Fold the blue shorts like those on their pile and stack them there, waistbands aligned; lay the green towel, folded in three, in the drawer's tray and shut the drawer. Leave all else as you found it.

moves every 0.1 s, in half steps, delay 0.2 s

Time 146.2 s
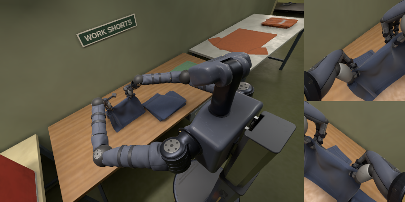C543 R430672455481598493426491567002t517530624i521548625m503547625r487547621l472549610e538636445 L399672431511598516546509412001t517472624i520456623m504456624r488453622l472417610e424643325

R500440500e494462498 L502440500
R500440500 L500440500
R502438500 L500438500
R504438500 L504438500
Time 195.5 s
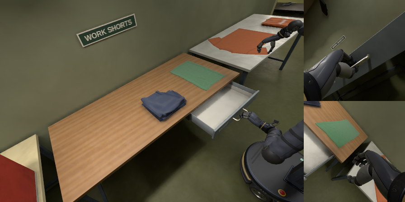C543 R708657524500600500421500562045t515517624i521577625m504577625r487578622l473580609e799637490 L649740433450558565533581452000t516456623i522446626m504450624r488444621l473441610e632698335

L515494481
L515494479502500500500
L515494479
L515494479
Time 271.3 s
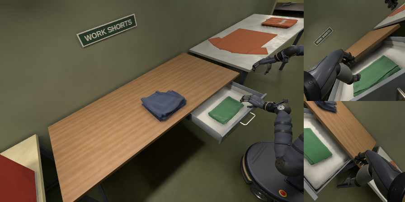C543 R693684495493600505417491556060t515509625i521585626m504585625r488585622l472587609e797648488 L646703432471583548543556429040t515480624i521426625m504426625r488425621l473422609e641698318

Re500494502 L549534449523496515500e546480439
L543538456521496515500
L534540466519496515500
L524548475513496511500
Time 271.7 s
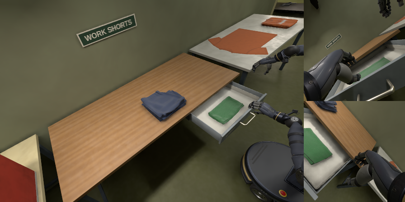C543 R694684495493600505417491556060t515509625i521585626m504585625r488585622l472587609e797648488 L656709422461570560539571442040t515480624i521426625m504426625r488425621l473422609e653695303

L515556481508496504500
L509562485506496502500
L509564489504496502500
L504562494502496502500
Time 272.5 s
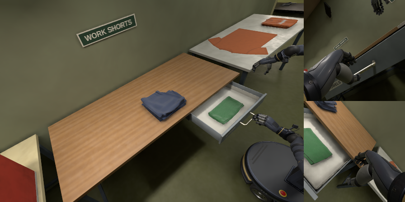C543 R694684495493600505417491556060t515509625i521585626m504585625r488585622l472587609e797648488 L662732414451558566534582454040t515480624i521426625m504426625r488425621l473422609e660696303

L500500500
hold
L498502502
L496506506
L494508508
L494506508
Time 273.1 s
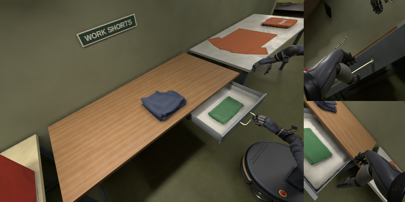C543 R694684495493600505417491556060t515509625i521585626m504585625r488585622l472587609e797648488 L662733414451558566534582454040t515480624i521426625m504426625r488425621l473422609e660697304

L494506508
L494506508
L494506508
L494506508
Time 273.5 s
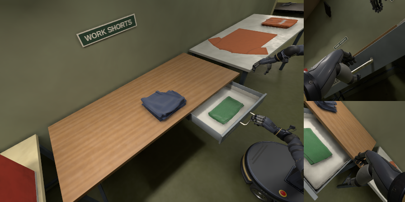C543 R694684495493600505417491556060t515509625i521585626m504585625r488585622l472587609e797648488 L661735416451558566534582454040t515480624i521426625m504426625r488425621l473422609e660698305

L496508508
L496508508
L494506508
L494506506
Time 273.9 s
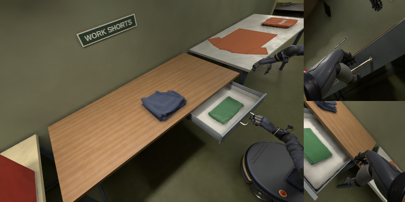C543 R694684495493600505417491556060t515509625i521585626m504585625r488585622l472587609e797648488 L660736417451558566534582454040t515480624i521426625m504426625r488425621l473422609e659699307

L494506506
L494506508
L494506508
L496506508
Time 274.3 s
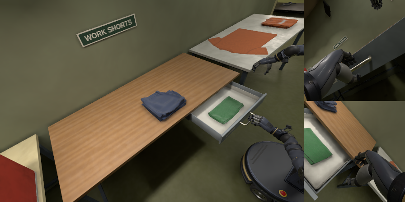C543 R694684495493600505417491556060t515509625i521585626m504585625r488585622l472587609e797648488 L659738419451558566534582454040t515480624i521426625m504426625r488425621l473422609e659699308

L498504504
hold
hold
Lt500496500i500504500m500504500r500504500l500503500
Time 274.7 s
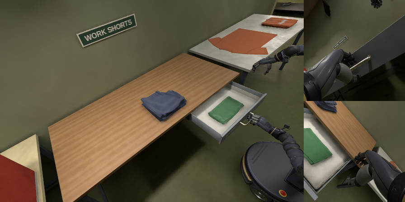C543 R694684495493600505417491556060t515509625i521585626m504585625r488585622l472587609e797648488 L658739420451558566534582454040t515480624i521426625m504426625r488425621l473422609e659700309

Lt500495500i500505500r500505500
Li500505500m500504500r500505500l499504500
Lt500496500i500505500m500504500r500505500l499504500
Lt500496500i500505500m500504500r500505500l500504500
Lt500496500i500505500m500504500r500505500l500505500
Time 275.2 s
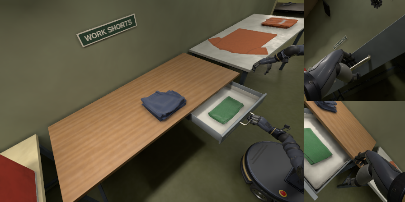C543 R694684495493600505417491556060t515509625i521585626m504585625r488585622l472587609e797648488 L658739420451558566534582454031t515476624i521430625m504429625r488430621l473426609e659700309

Lt500496500i500505500m500504500r500505500l500505500
Lt500496500i500505500m500504500r500505500l500505500
Lt500496500i500505500m500504500r500505500l500506500
Lt500496500i500506500m500504500r500505500l500506500
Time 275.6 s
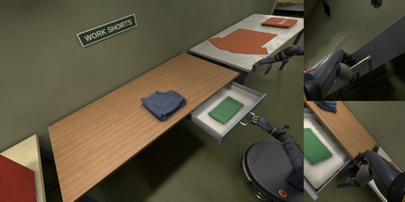C543 R694684495493600505417491556060t515509625i521585626m504585625r488585622l472587609e797648488 L658739420451558566534582454021t515471624i521437625m504435625r488436622l472432609e659700309

Lt500496500i500506500m500504500r500502500l500506500
Lt500496500m500505500r500499500l500506500
L500502500t500496500i500500499m500505500r500499500l500506500
Lt500495500i500500499m500505500l500506500
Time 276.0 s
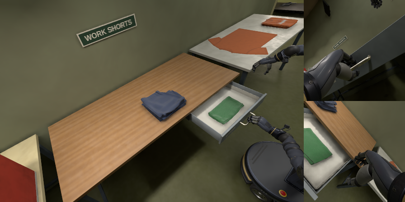C543 R694684495493600505417491556060t515509625i521585626m504585625r488585622l472587609e797648488 L658739420451557566534582454010t515467624i521442626m504440625r487440622l472439610e659700309

Lt500495500m500503500l500501499
Lt500495500m500499500
Lt500494498i500504499m500502499r500502499l501503499
Lt502483492i499511496m500507497r500503499l501502500
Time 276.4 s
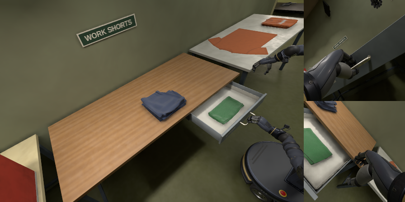C543 R694684495493600505417491556060t515509625i521585626m504585625r488585622l472587609e797648488 L657739420451557566534582454003t515461625i521442625m504444626r487439622l472443610e659700309

Lt503473486i499517493m501511495r500504498l501503499
Lt504471484i499517492r501504499l501504499
Lt503472485i499516493l500504499
hold
Lr500504499
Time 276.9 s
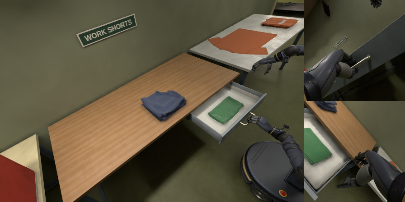C543 R693684495493600505417491556060t515509625i521585626m504585625r488585622l472587609e797648488 L657739421451558565534582453000t516458623i521445625m504447625r487441621l472442609e659700309

Ll501505499
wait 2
L500498498t504472485l501504499
L498498502
L493498510
L487498517
L482496525
L476492533r500502500
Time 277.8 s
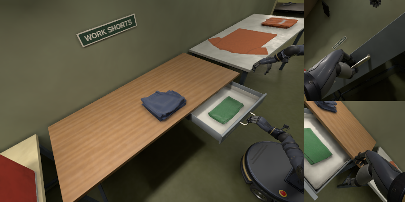C543 R694684495493600505417491556060t515509625i521585626m504585625r488585622l472587609e797648488 L657739421451558565533582453000t516457623i520447624m505449624r488444621l472442610e659700310

L472490538502500500500t504473486
L465488546
L461488550r500502499
L459490554
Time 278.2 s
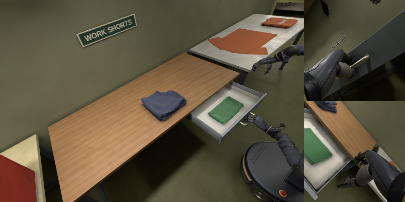C543 R694683495493600505417491556060t515509625i521585626m504585625r488585622l472587609e797648488 L654741426451558565534581453000t515457622i520448624m505453622r488447620l473446609e658702313

L461492552500498498500
L461492550
L463494550
L461494552500498500500
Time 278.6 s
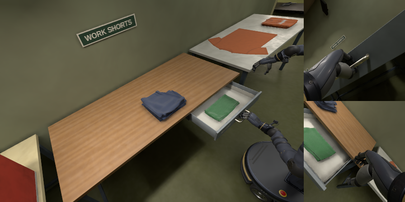C543 R694683495493600505417491556060t515509625i521585626m504585625r488585622l472587609e797648488 L647741434451558566534582453000t515456622i520448624m505453622r488449620l473446609e656704320

L461494552
L461496552500498500500
L461496550
L461496550502500500500
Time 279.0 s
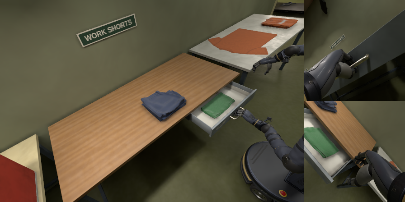C543 R694683495493600505417491556060t515509625i521585626m504585625r488585622l472587609e797648488 L641741443451557565534582454000t515456622i520448623m505453622r488449620l473446609e654705326

L461498552
L461498552
L463498550500498500500
L463500550
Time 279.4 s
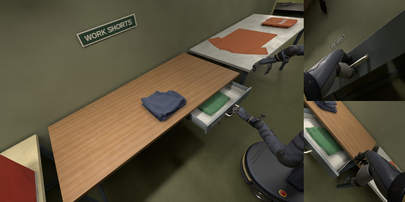C543 R694683495493600505417491556060t515509625i521585626m504585625r488585622l472587609e797648488 L635741451450556566533583455000t515456622i520448623m505452622r488449620l473446609e652706334

L463500550
L461500552500500500500
L463502550
L465502546
